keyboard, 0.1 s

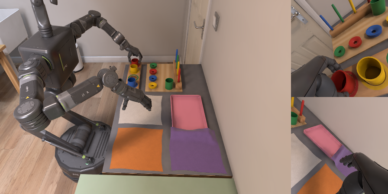R -68 679 689, 0 100 0, 99 0 12, 96, tips 15 -12 123, 21 106 124, 4 106 125, -13 107 122, -28 104 102. L -109 833 1336, 0 100 0, -99 0 -12, 46, tips 15 -14 124, 24 -75 125, 6 -75 125, -10 -43 56, -22 -42 51. Base. Camera 891, -2 67 74, 100 4 0

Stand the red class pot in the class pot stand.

L> x2 thumb -1 22 4 index 2 -12 2 middle 0 -11 3
